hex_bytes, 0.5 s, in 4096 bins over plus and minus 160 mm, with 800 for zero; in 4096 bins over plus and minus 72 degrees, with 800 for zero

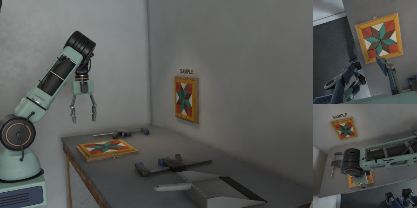R -353 280 1529, -1 100 1, 91 0 42, 80. Base. Camera 472, 0 14 99, 100 3 0

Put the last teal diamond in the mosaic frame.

done
